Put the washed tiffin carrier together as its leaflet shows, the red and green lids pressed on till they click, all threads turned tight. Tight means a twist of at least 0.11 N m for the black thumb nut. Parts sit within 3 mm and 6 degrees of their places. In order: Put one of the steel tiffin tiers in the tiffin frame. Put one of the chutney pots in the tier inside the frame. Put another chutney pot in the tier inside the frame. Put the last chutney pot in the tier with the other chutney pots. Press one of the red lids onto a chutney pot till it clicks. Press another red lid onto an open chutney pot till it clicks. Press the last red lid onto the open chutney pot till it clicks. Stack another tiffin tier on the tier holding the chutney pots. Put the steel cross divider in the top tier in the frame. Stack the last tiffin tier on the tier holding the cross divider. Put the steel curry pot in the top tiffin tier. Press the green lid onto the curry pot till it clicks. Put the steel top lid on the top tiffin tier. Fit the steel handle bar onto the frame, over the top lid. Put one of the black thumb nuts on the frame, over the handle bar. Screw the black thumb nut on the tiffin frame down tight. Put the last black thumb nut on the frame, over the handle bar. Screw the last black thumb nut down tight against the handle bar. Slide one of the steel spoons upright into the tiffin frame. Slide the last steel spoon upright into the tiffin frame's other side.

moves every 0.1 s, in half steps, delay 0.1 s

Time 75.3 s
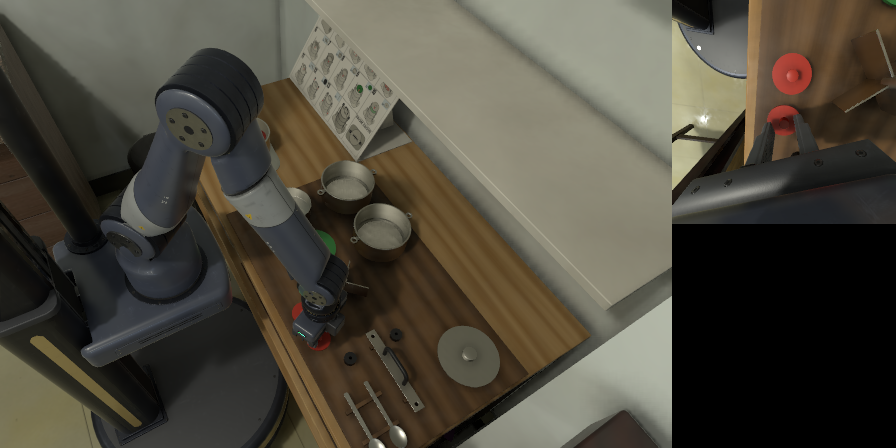C554 R507722341500600500556500583030e471586354

hold
hold
R498498501500500500470
hold
hold
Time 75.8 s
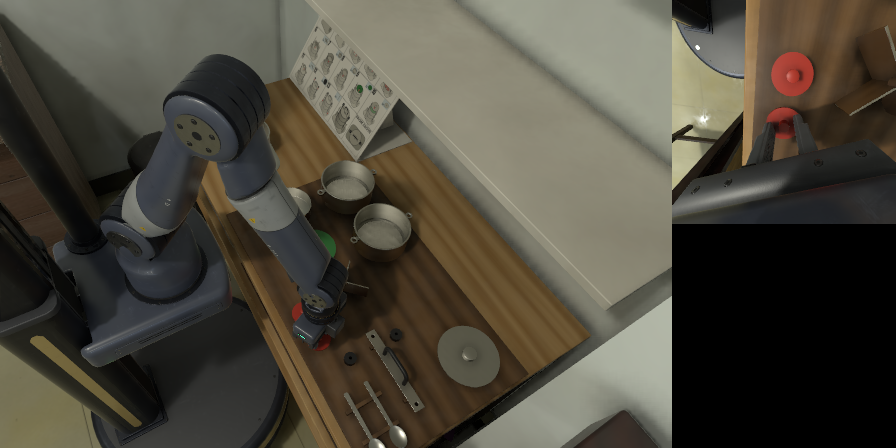C554 R507724341500600500556500583020e473588353

hold
hold
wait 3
R498484505
R493466514
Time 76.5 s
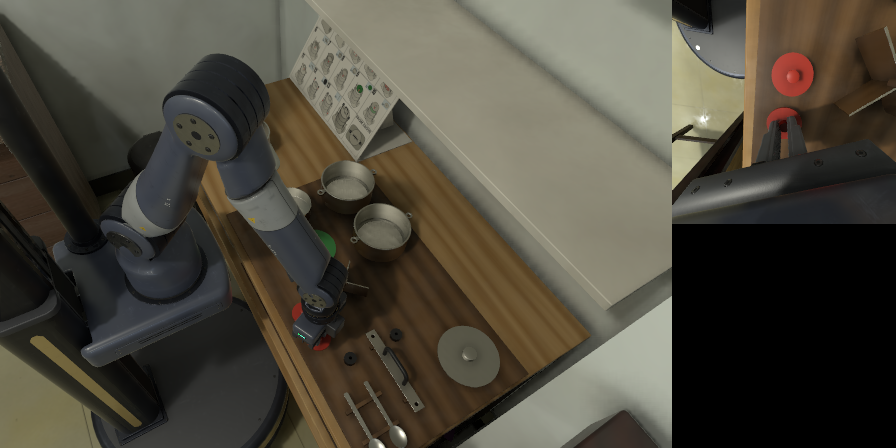C554 R507724341500600500556500583013e473588353

R485452534
R476446553
R471442569
R467444575
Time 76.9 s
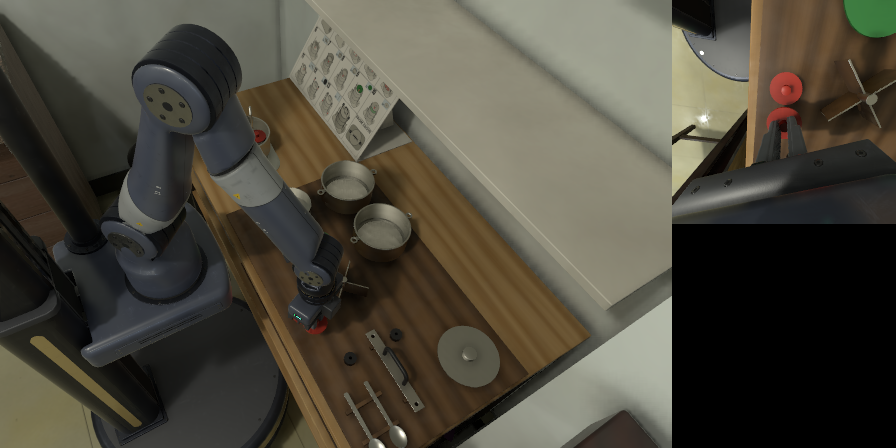C554 R504714348500600499556500583013e463581360

R464446583
R463452586
R460456589
R460458589
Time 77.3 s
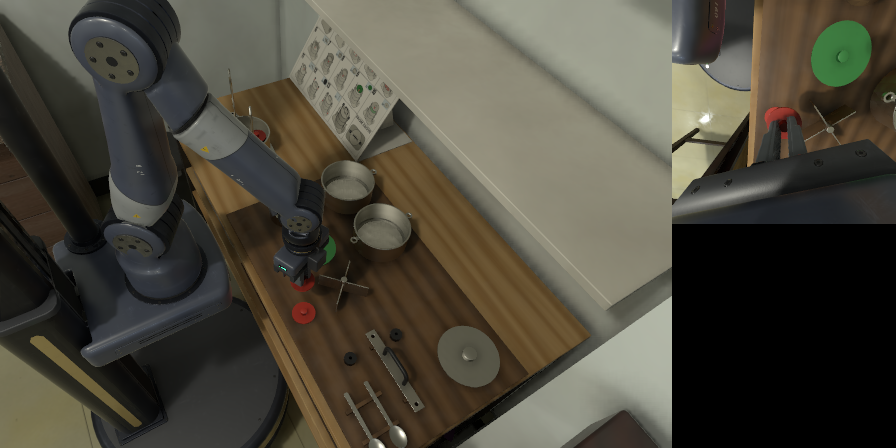C554 R496702366500600499556501583013e445576369

R461460591503500501500
R462462593
R462462593
R463460590
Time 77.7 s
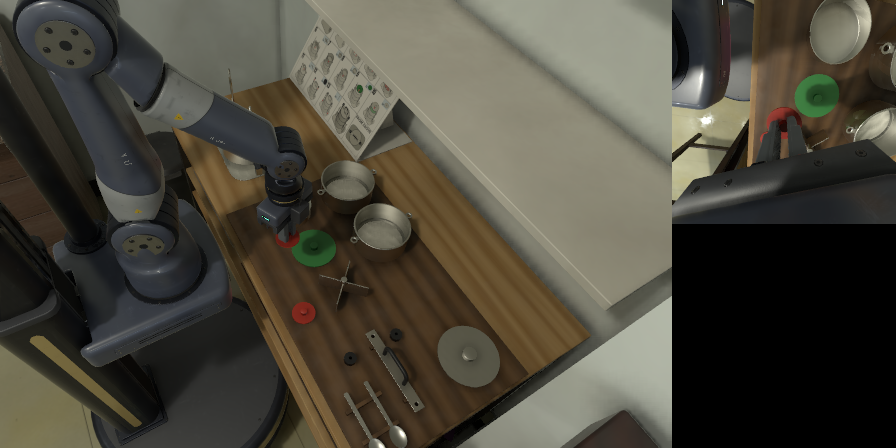C554 R488693386500600499556501583013e430574370

R463460590
R462462593
R463462590504500503500
R463462590
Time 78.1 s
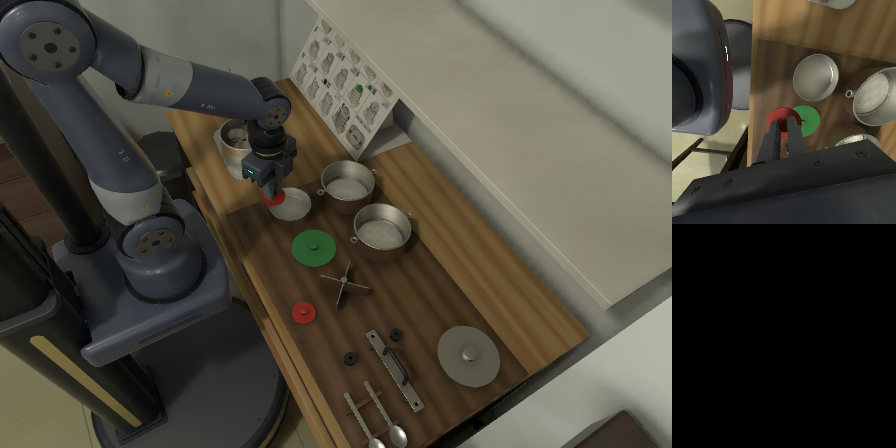C554 R479684406501600499556501583013e424574367

R462460593
R464460592
R462460593
R463462590
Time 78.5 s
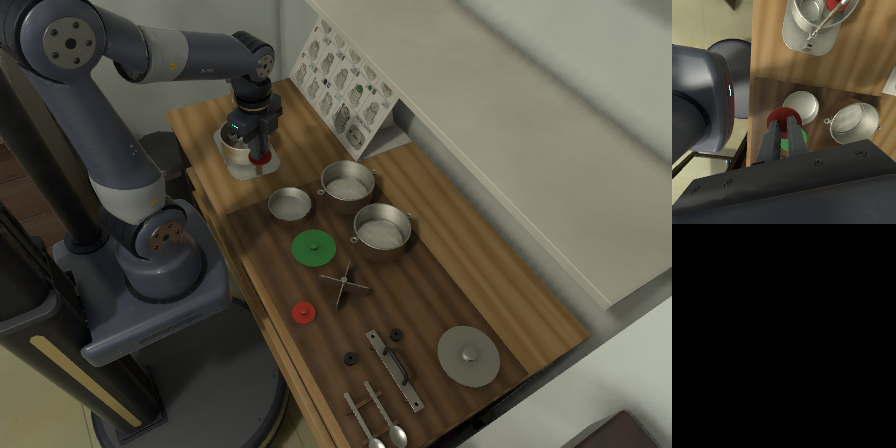C554 R471676426501600499556500583013e426574368

R462460593
R463462590
R462468593
R464480592
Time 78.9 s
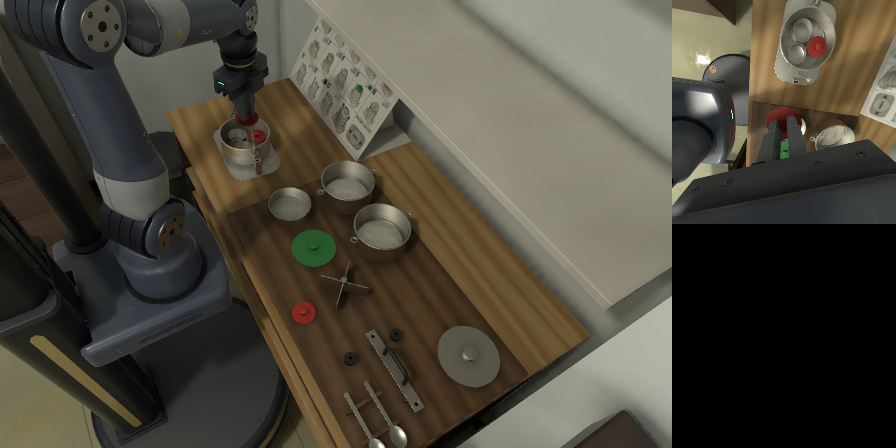C554 R462666449501600500556500583013e431574378

R465508590
R466538582
R473568566
R481588549
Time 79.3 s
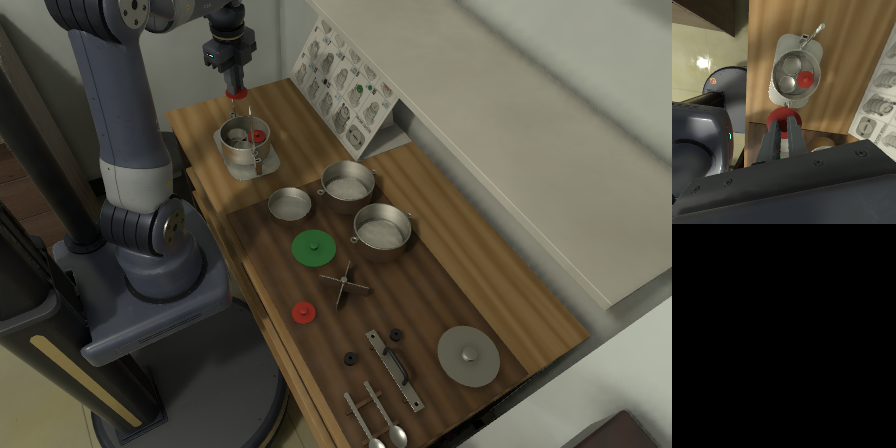C554 R455669466501600499556500583013e433576390

R486598540
R487600537
R487598533
R488594530
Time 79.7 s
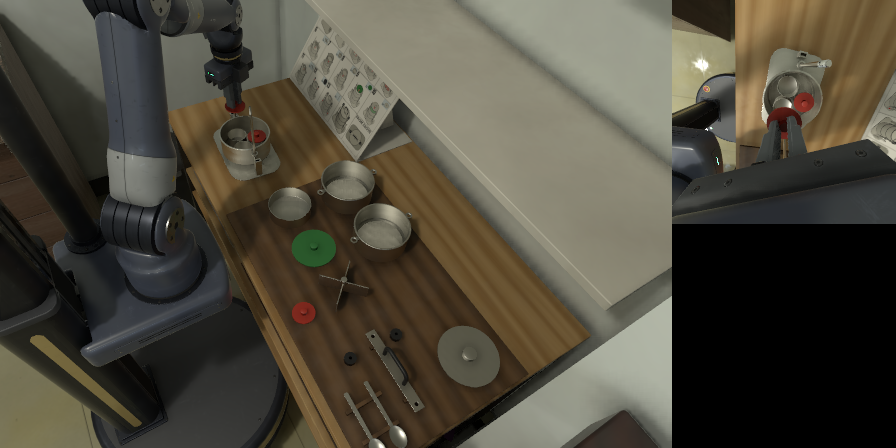C554 R451689476500600499556500583013e436582407

R491578524
R494564516
R497548508
R498536501
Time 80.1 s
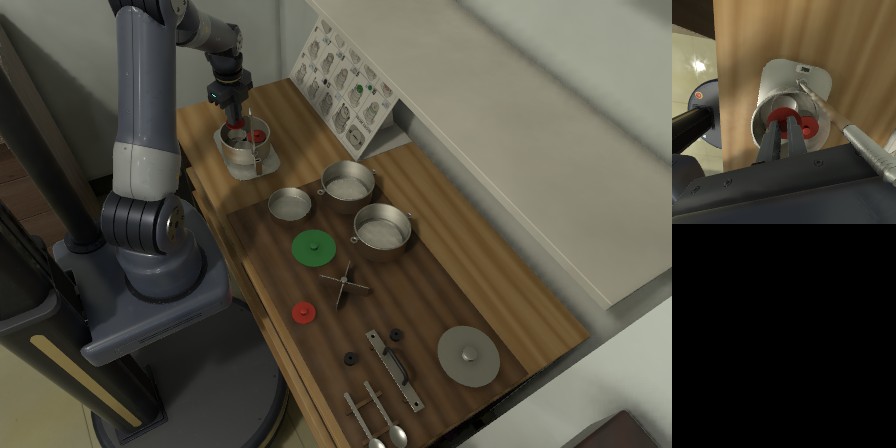C554 R448707481500600500556500583013e437590420

R499518498
R501504497
hold
hold
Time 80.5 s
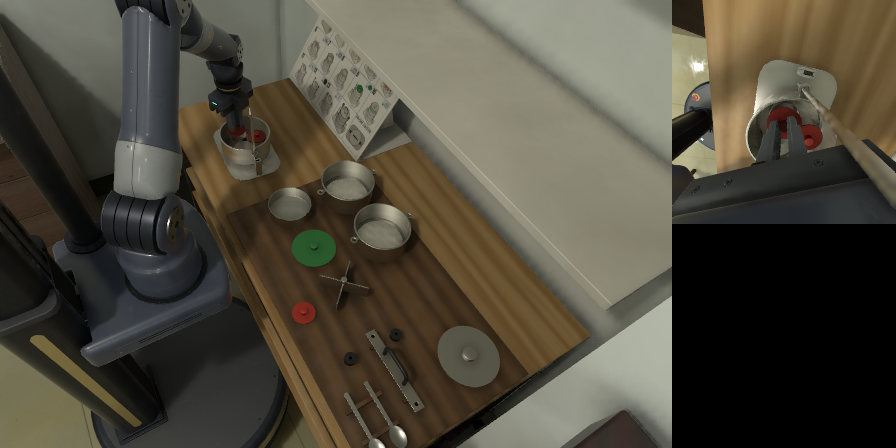C554 R448712482500600500556500583013e438592423

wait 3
R501496497
hold
R501498497
hold
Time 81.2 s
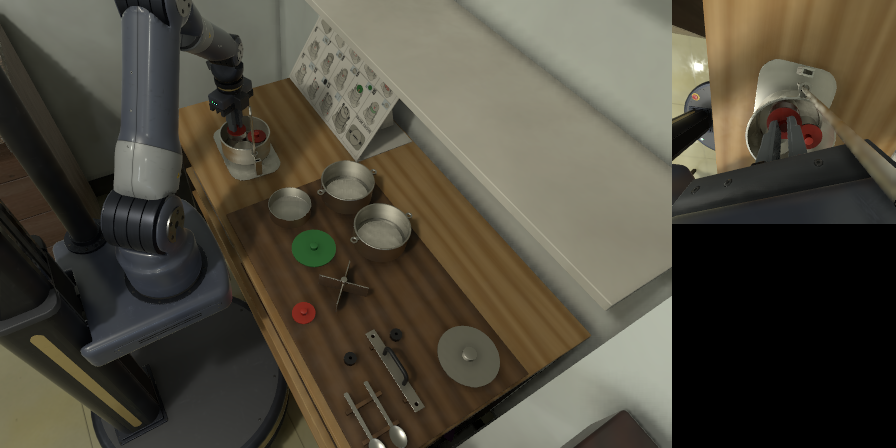C554 R448712482500600500556500583013e438592423

hold
R500510500
R498520501
R498520501
R499516498
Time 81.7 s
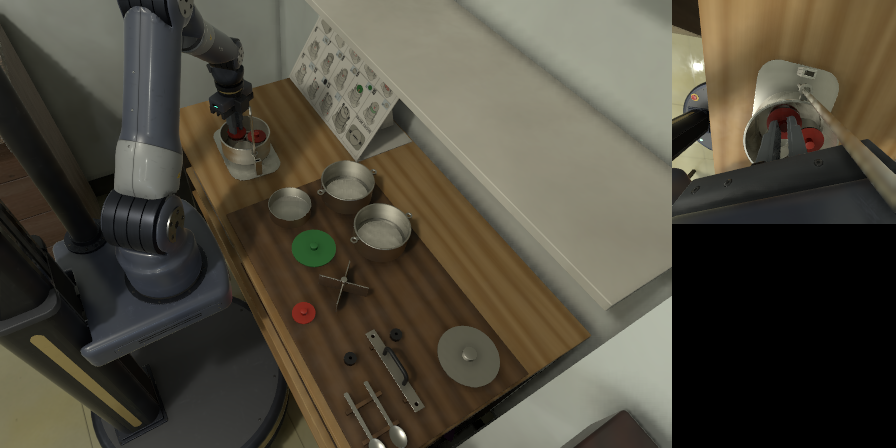C554 R448715482500600500556500583013e438593424

R501516497
R501514497
R501520497
R500524496
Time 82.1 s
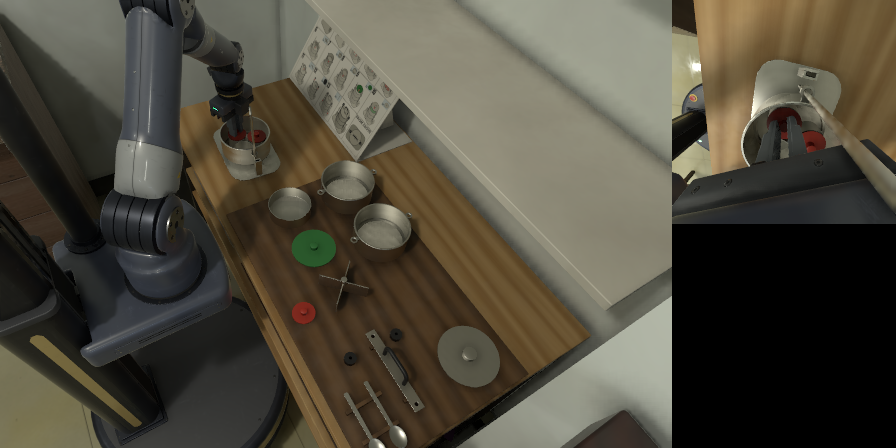C554 R448717482500600500556500583013e438594426

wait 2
R500516496
R500510496
R501506497
R501502497
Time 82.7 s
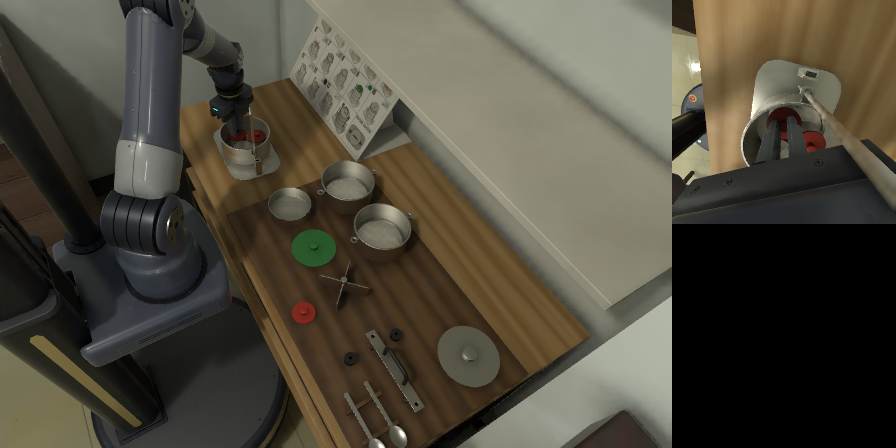C554 R448717482501600500556499583013e438594426

R501500497
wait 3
R501498497
hold
hold
R499498498500500500518
hold
hold
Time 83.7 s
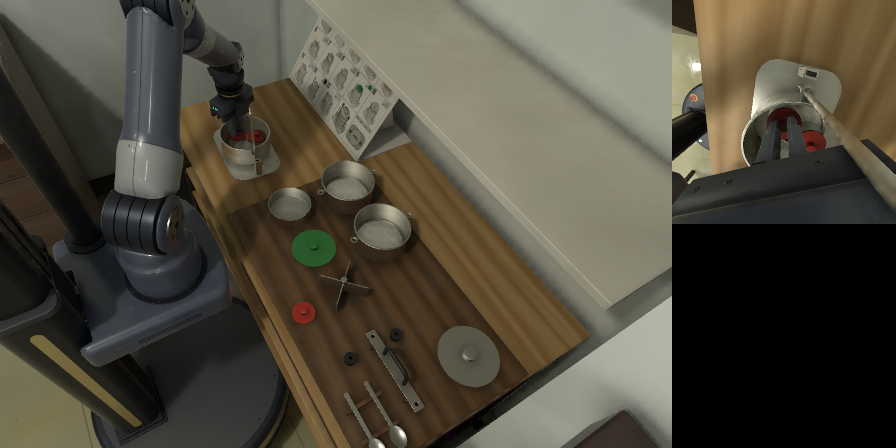C554 R448717482500600500556500583013e438594426

hold
hold
hold
hold
hold
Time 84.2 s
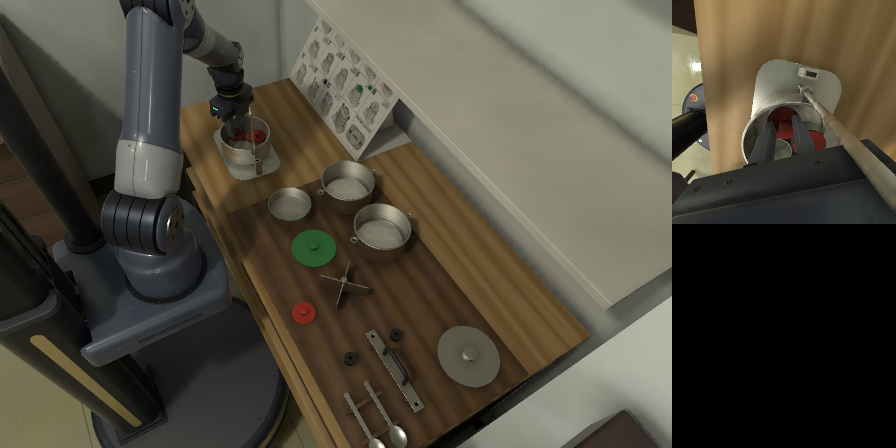C554 R448717482500600500556500583030e438594426

R501496497
R500482496
R498464490500496500500
R495446476500486500500
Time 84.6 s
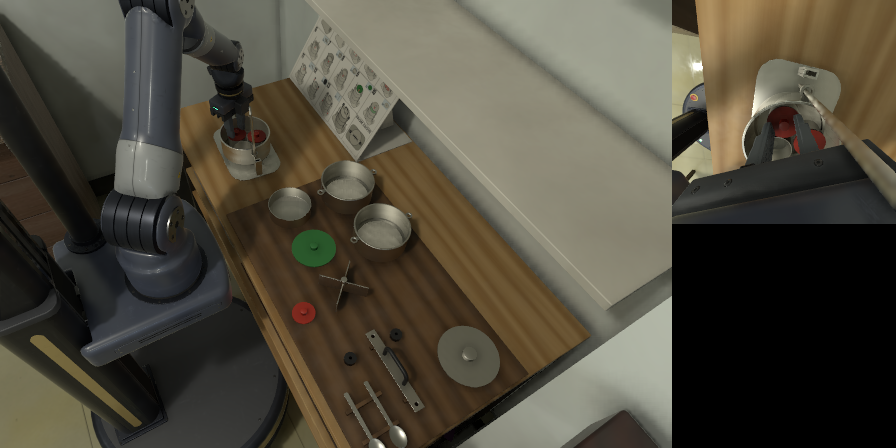C554 R448715482500600500556500583031e438593425

R491436458500476500500
R490432445500470500500
R489434439500466500500
R494440436500464500500
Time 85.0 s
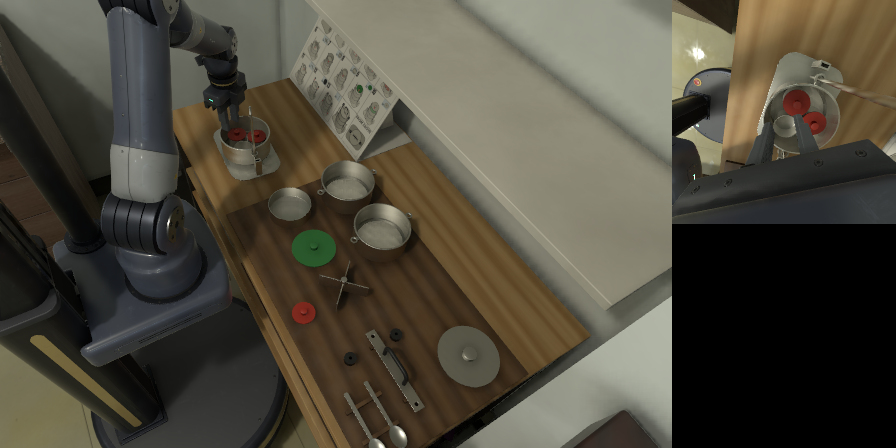C554 R446702474500600500542500591031e435585412

R499450432498464501500
R507464430498464501500
R517478428500464500500
R527492425500464500500
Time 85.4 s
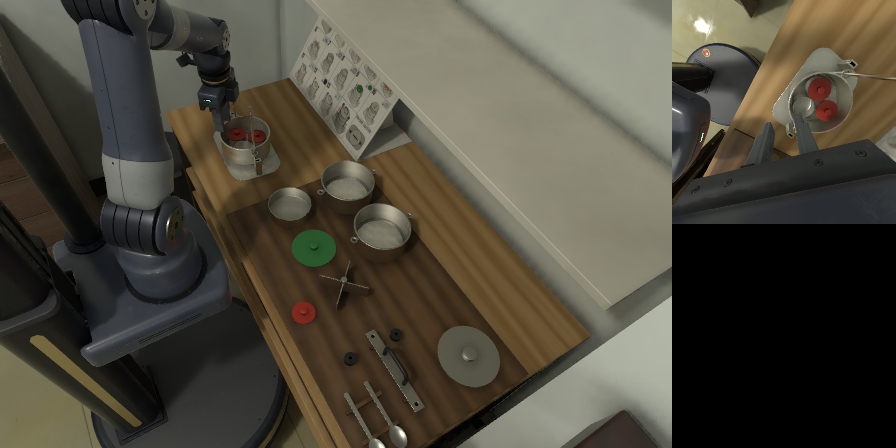C554 R446691459500600500515500599031e433578395

R534504422499464498500
R540514420499464498500
R543520418499462498500
R546522419499462498500
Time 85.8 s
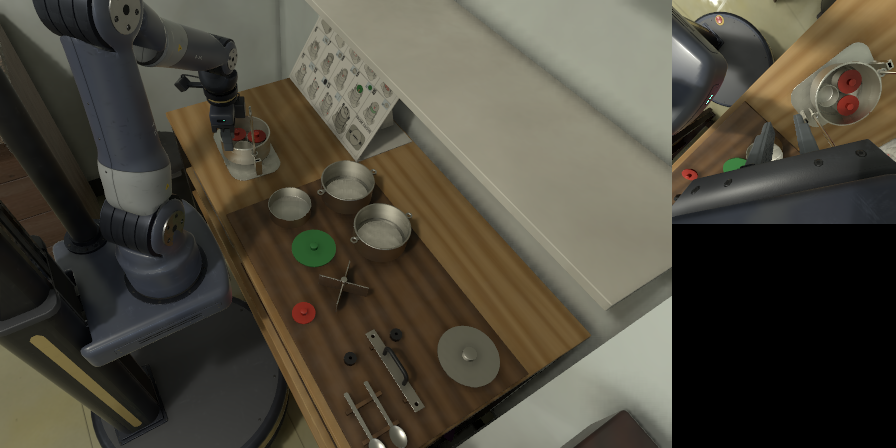C554 R454692440500600501484499599031e432575380

R545522421499464498500
R546522419499464498500
R545522417499464498500
R546522419497464499500
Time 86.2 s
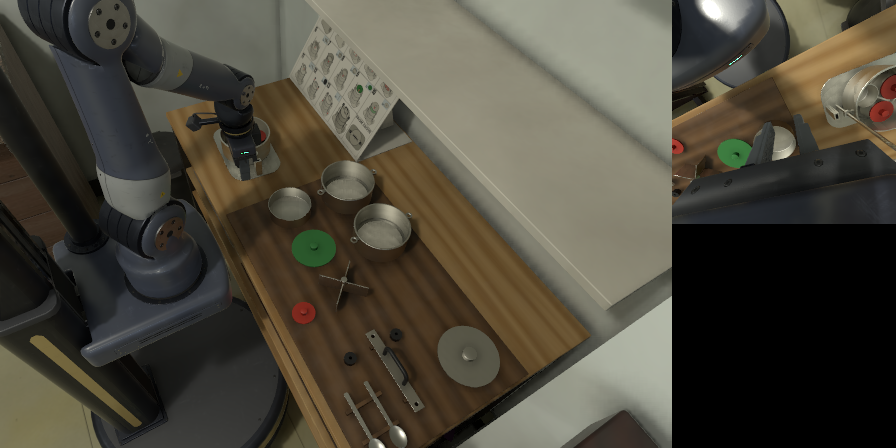C554 R463696425500600501460499592031e432574376

R548522418497464499500
R548524418499464498500
R547522421499464498500
R548522418499462498500
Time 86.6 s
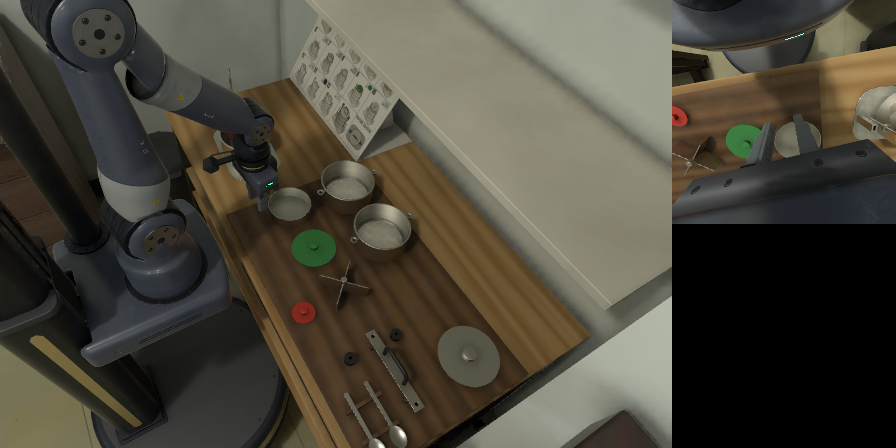C554 R472701407499600501437499578031e433574374

R546522419499464498500
R546522419496464497500
R548522418496462497500
R548522418497464499500
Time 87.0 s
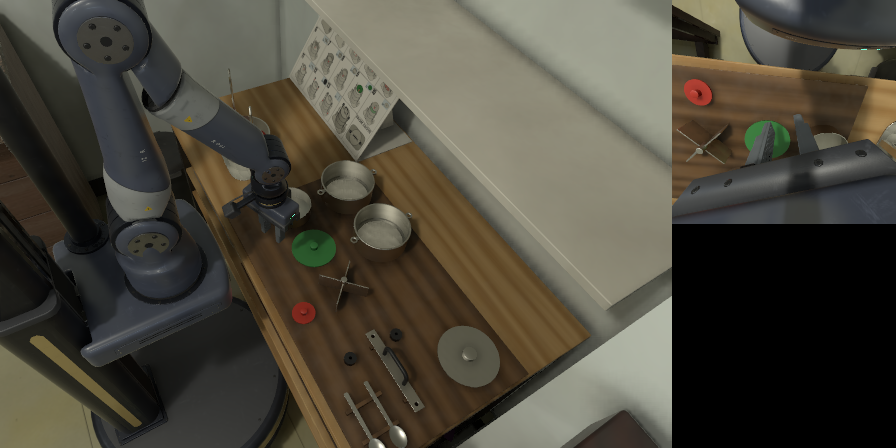C554 R483706387500600501416499554031e443575373

R545524417497464499500
R546524414499462498500
R541524419497464499500
R539522422496468497500
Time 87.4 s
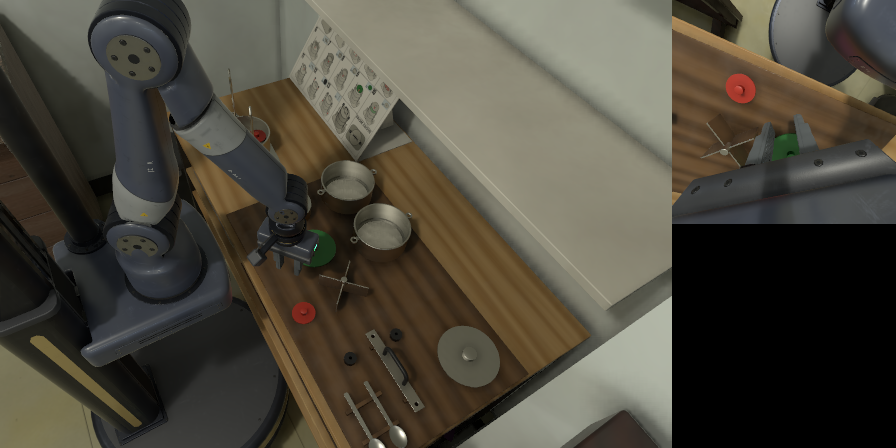C554 R491711371499600501405499532031e452577370

R534520431497470499500
R524516447497478499500
R517510466499486498500
R509506482
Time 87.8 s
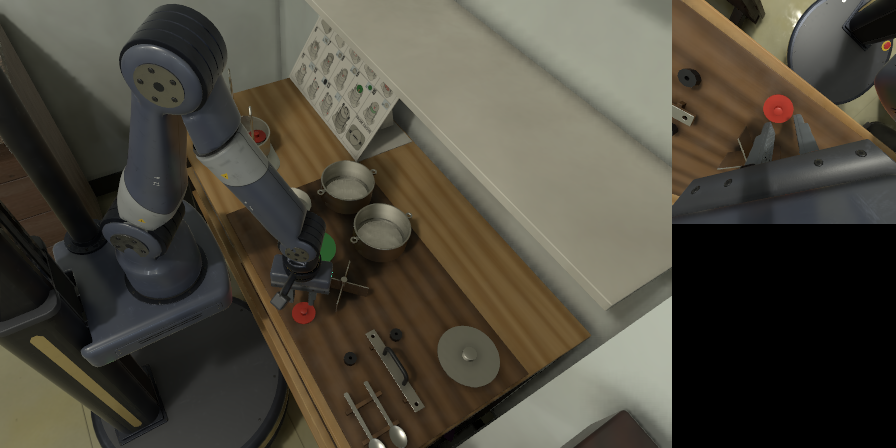C554 R498716356500600501400500509031e462581362

R505502496498498501500
hold
hold
hold
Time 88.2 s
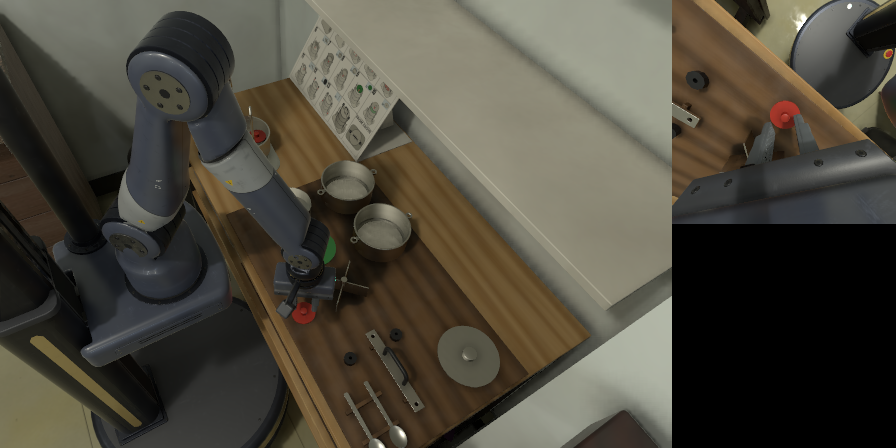C554 R499716354499600500400499507031e462581362

hold
hold
R498500501
hold
R498500501
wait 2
R498516501499500498500
R498530501
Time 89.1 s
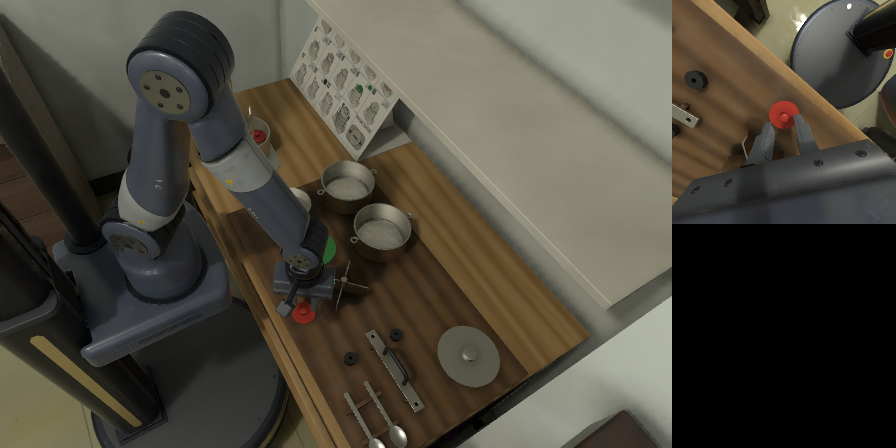C554 R499716355499600500400500507031e462581362

R500532500
R500528500
R499516498
hold
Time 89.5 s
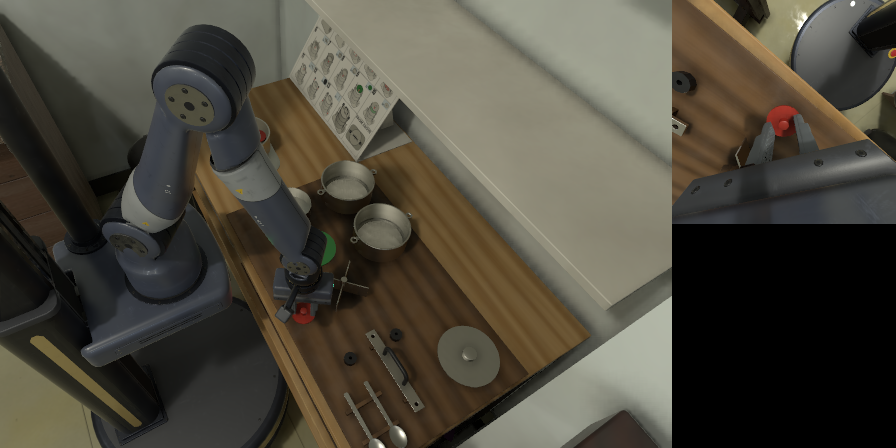C554 R499723355500600500400500507031e469585361

hold
hold
R500500500502500499470
hold
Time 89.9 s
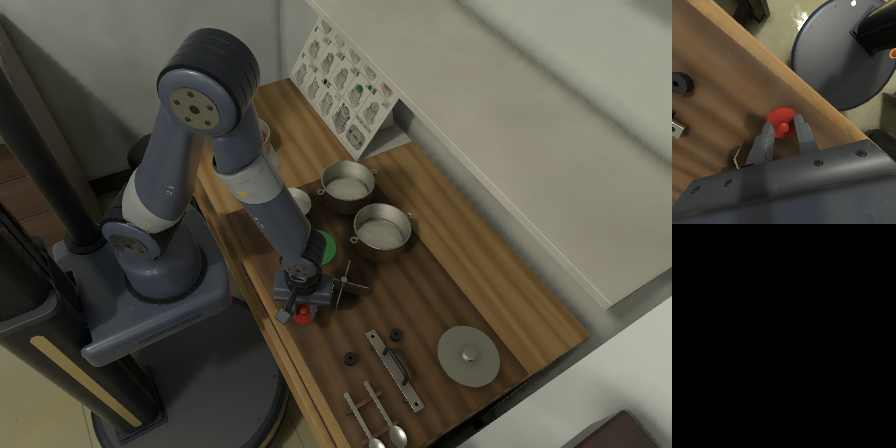C554 R499724355501600500400501507027e470585360

R498500501500500500500
hold
hold
hold
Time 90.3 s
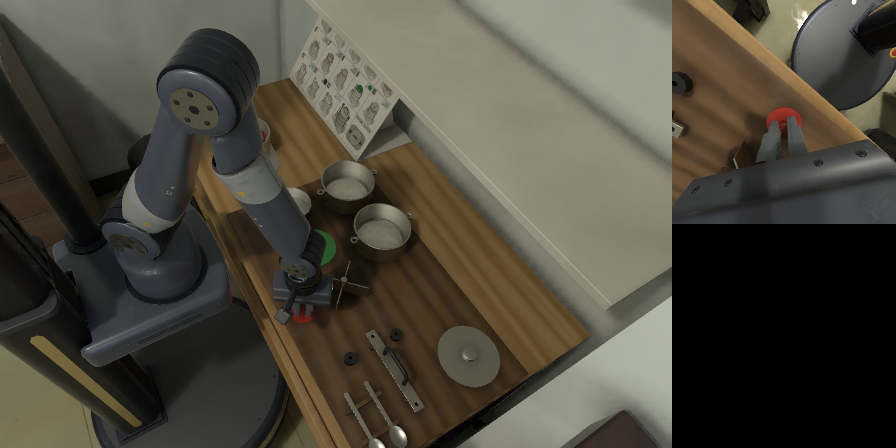C554 R498724355501600500400500507013e470585360

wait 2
R498484505
R492466517
R482454542
R474454563
R469452579
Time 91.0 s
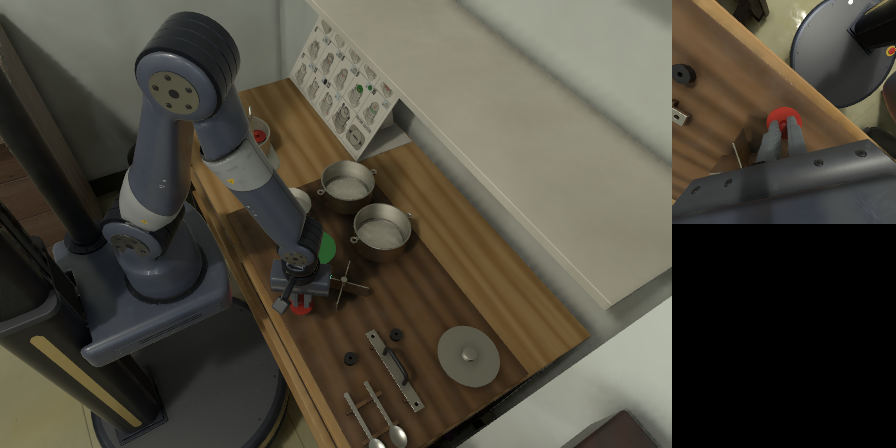C554 R497717359501600500400501507013e462581364

R463450590
R462450593
R462452593
R463454590
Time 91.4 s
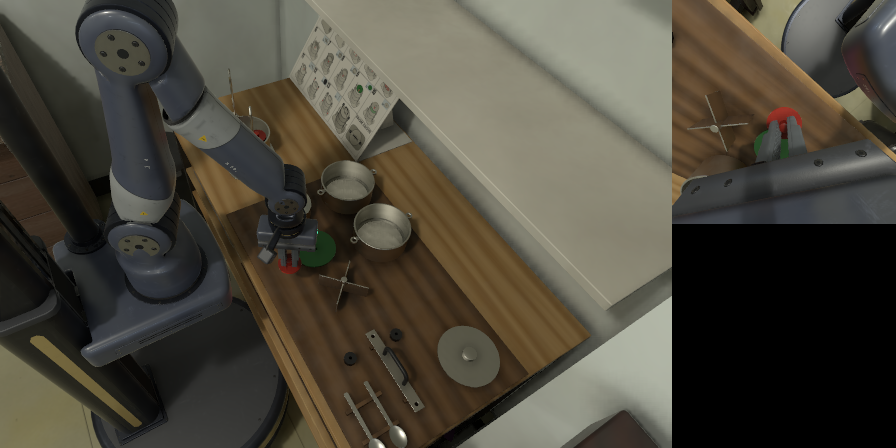C554 R488705380501600499400501507013e440575373

R464452592
R464452592504500503500
R462452593
R464454592
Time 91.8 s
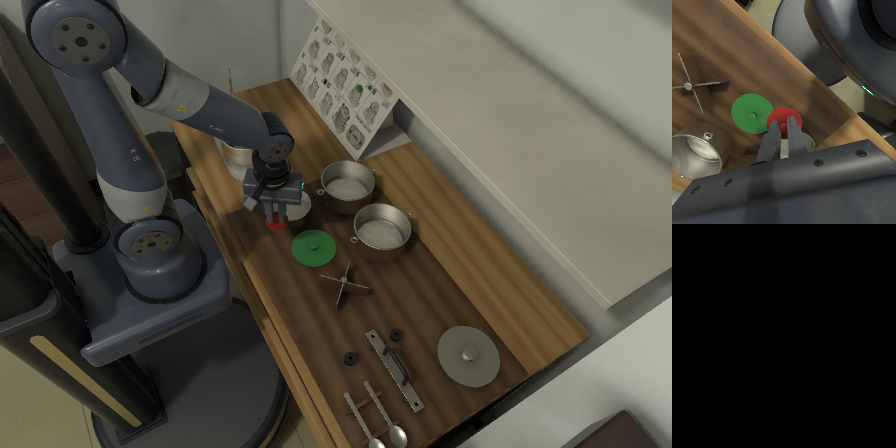C554 R482696398501600499400501507013e431574371

R465454594
R463452595
R464452592
R466452591
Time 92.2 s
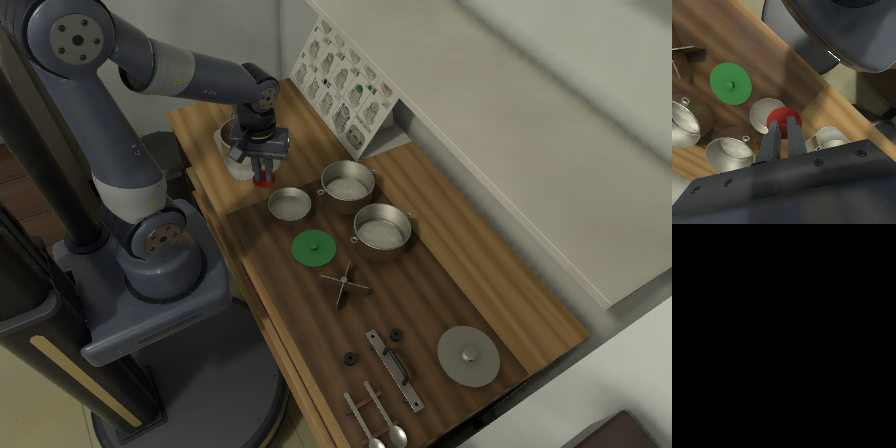C554 R474686418501600499400501507013e428574370

R464452592
R464454592
R463452595
R464452592
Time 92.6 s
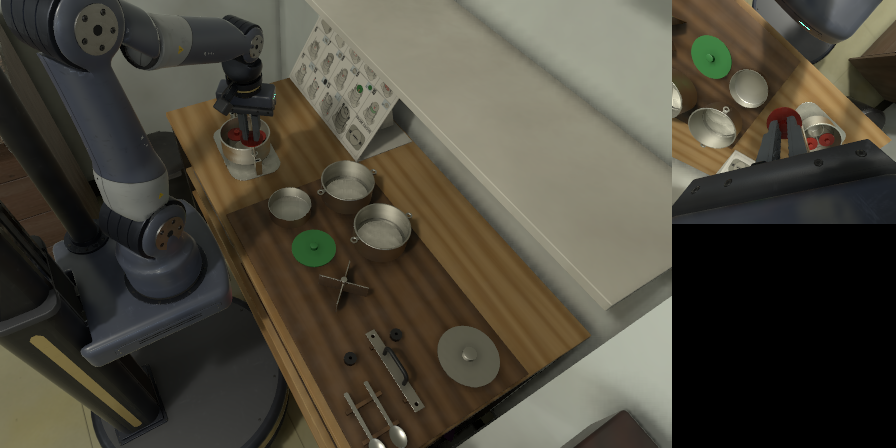C554 R466675438501600499400501507013e430574374

R466456591
R465470594
R465494590
R473538570
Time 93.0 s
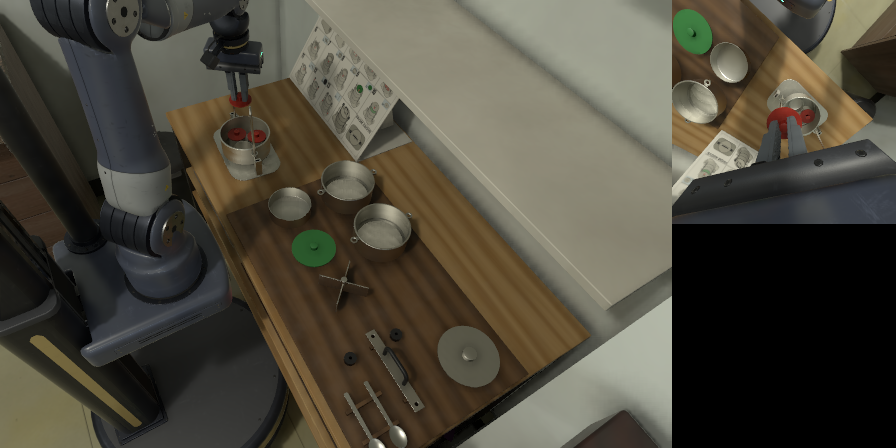C554 R458667459501600499400501508013e432575384

R485580543
R495602518
R499608503
R501608497
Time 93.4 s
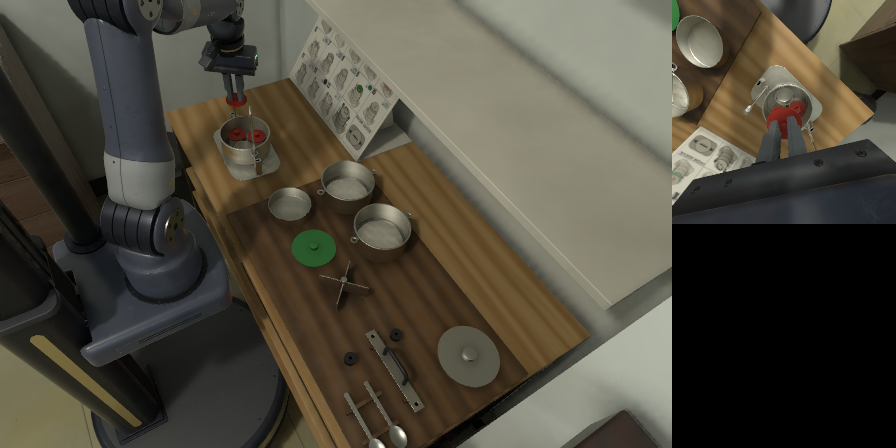C554 R454681470501600499400501507013e435579399

R501602497
R501590497
R501568497
R501550497
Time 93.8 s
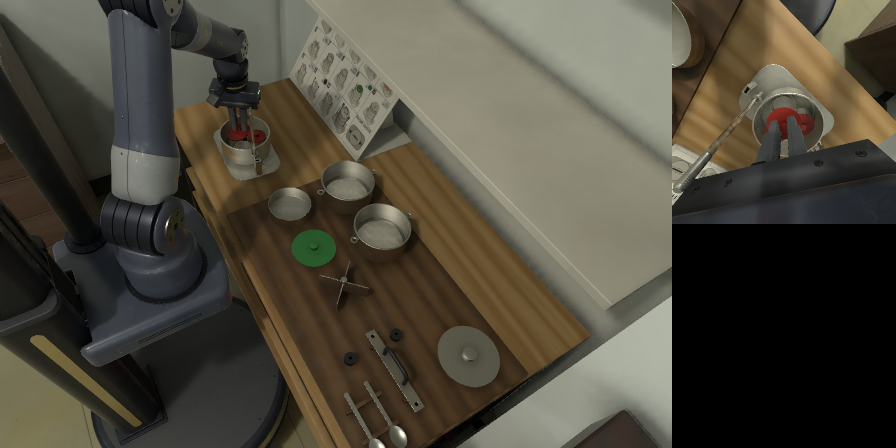C554 R454705470501600500400501507013e439586413

R501538497
R501520497
hold
hold
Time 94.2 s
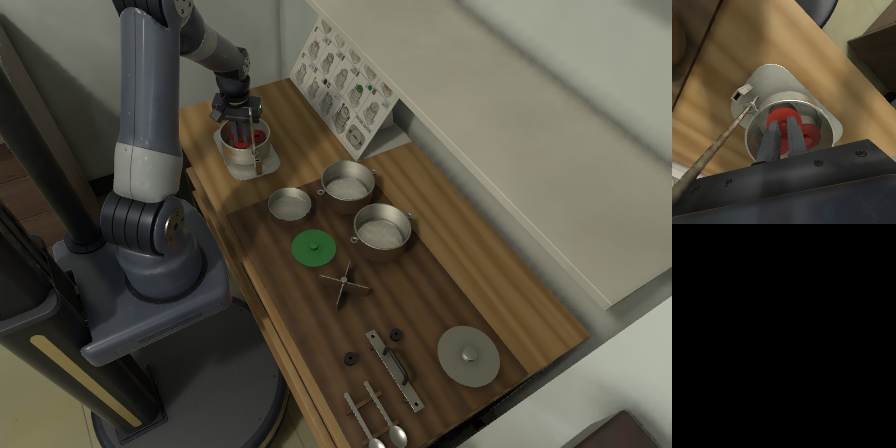C554 R454712470501600500400501507013e440588417

hold
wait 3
R503498496
hold
hold
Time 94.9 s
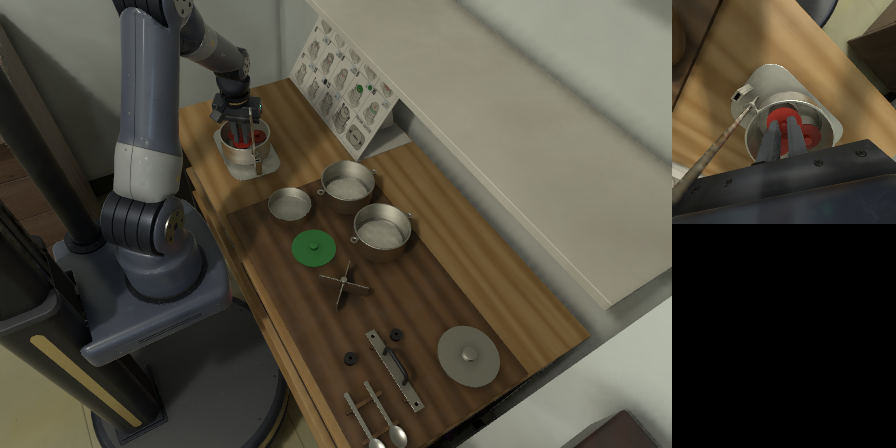C554 R454712470501600500400501507013e440588417

hold
R498508496501500502500
R498518496
R499520498
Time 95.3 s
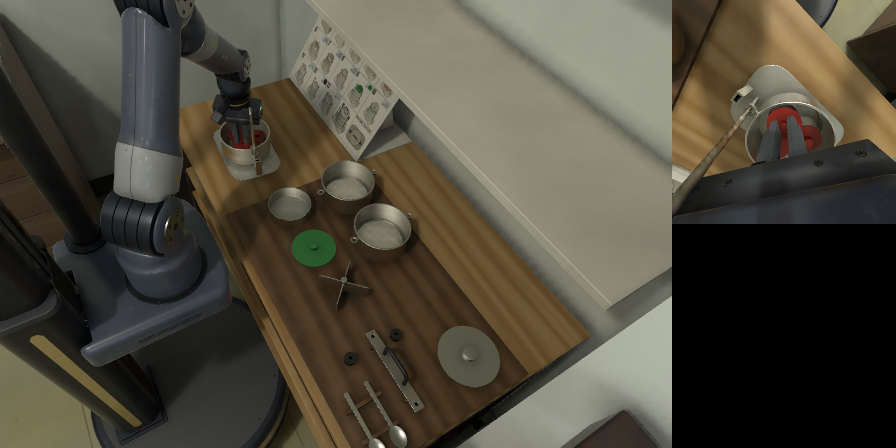C554 R454714469500600500400500507013e440588417

R499516498
R501514497
R501514497
R501518497
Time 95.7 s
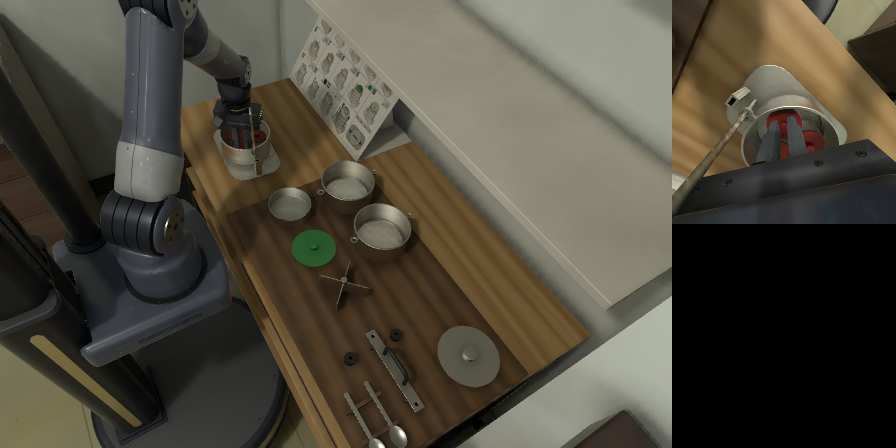C554 R454717469500600500400500507013e441590419

R501522497
R500522496
R500520496
R500516496
R501510497
R501504497
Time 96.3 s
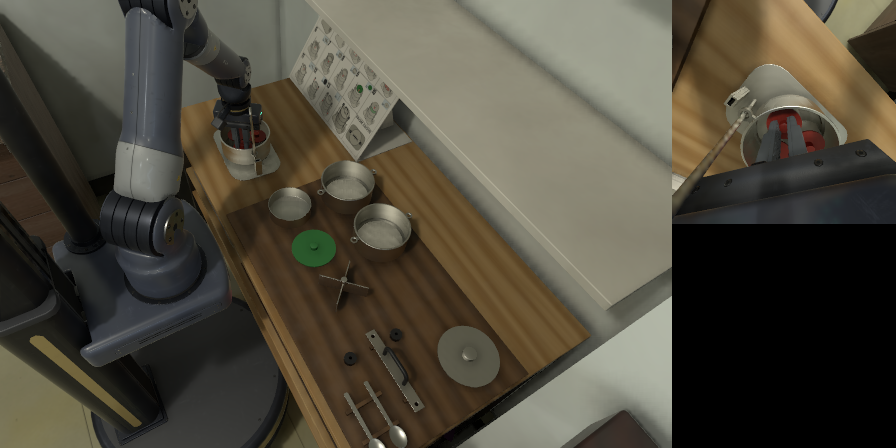C554 R454717470500600501400500507013e441590420

R501500497
R501498497
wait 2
R504500498
hold
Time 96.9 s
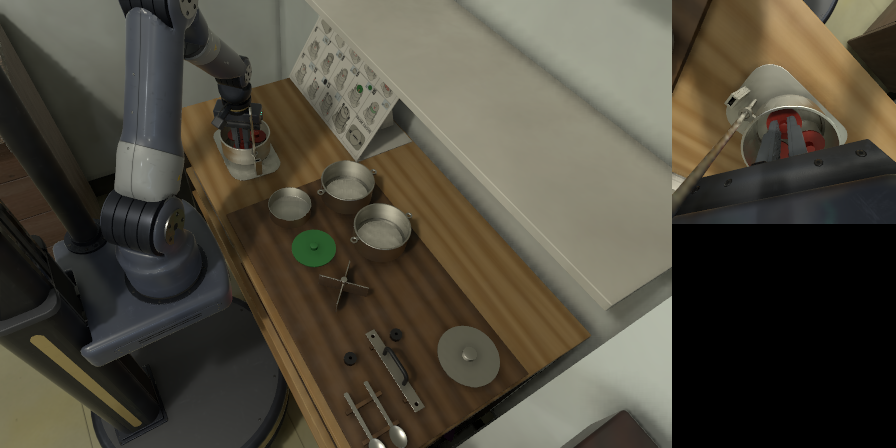C554 R454717470500600500400500507013e441590419

hold
hold
R502500499500500500518
hold
hold
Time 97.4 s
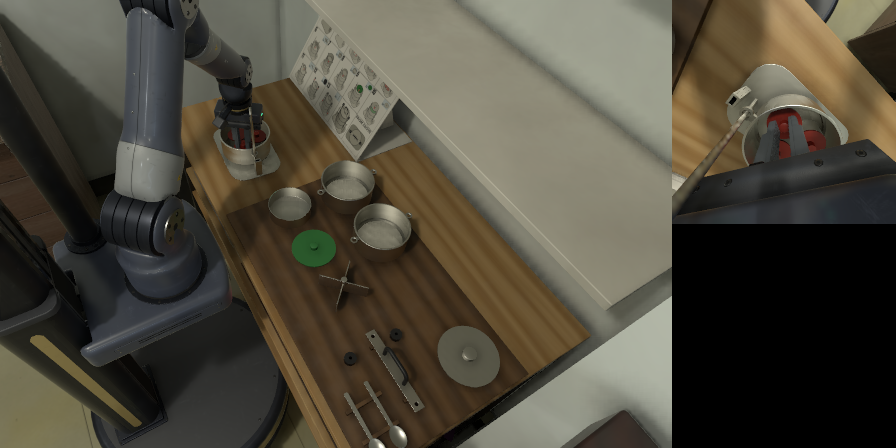C554 R454717470500600500400500507025e441590420

hold
hold
hold
R499488498
R499472498
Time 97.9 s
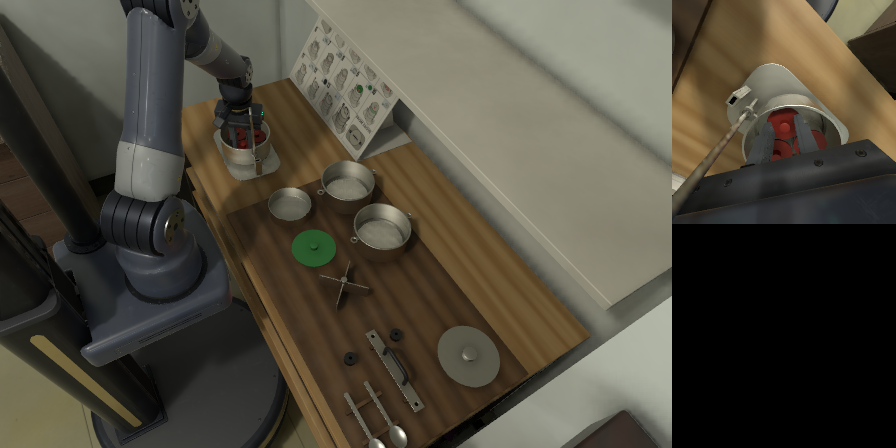C554 R454717470500600500400500507031e441590420

R501452497
R501434497
R503418496
R508408494498504501500
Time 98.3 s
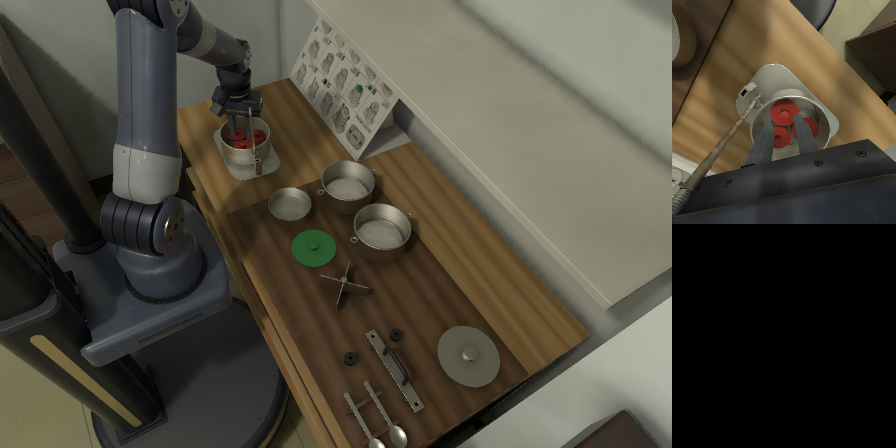C554 R454705470500600500400500507031e439586413

R528420489498514501500
R554450483500526500500
R572484479500532500500
R576506478500534500500
